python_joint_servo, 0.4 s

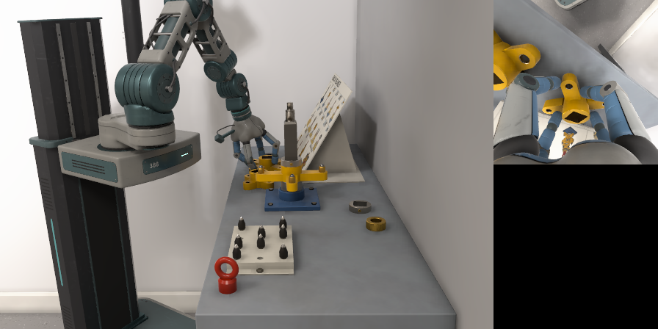R joints 18 -115 37 114 9 13 -18, 214 378 32, 12 29 -95, -40 89 22, 80, tips 0 -48 157, 24 0 157, 0 51 157, -50 0 157. Torso joints 574. Base. Camera 1111 -841 482, -59 76 -29, 80 60 -4
arm.servo_j([0.308, -2.013, 0.644, 1.998, 0.161, 0.219, -0.316])
arm.gripper.move(0.080)
arm.move_thumb(0.000, -0.048, 0.157)
arm.move_index(0.024, 0.000, 0.157)
arm.move_middle(0.000, 0.051, 0.157)
arm.move_ring(-0.050, 0.000, 0.157)
torso.move(0.574)
base.move(0.000, 0.000, 0.000)

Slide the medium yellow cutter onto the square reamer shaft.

arm.gripper.move(0.036)
arm.move_thumb(0.000, -0.024, 0.150)
arm.move_index(-0.009, 0.000, 0.138)
arm.move_middle(0.000, 0.015, 0.146)
arm.move_ring(-0.015, 0.000, 0.146)
